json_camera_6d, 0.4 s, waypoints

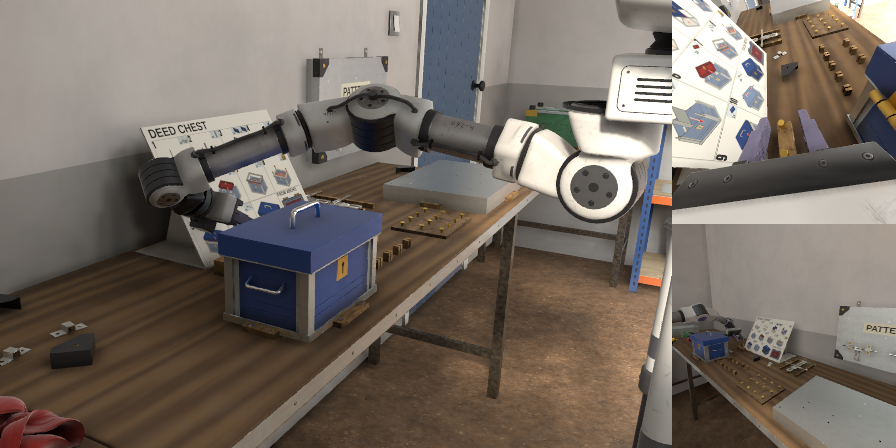R -189 -6 1227, 40 27 87, 88 15 -45, 41. Base. Camera 445, 2 -96 -28
{"arm": {"position": [-0.189, -0.006, 1.227], "rotation": [0.254, -0.950, 0.179, 0.879, 0.150, -0.453], "gripper": 0.041}, "base": [0.000, 0.000, 0.000]}

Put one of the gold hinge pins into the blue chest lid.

{"arm": {"position": [-0.193, 0.005, 1.244], "rotation": [0.255, -0.950, 0.180, 0.879, 0.150, -0.452], "gripper": 0.031}, "base": [0.000, 0.000, 0.000]}
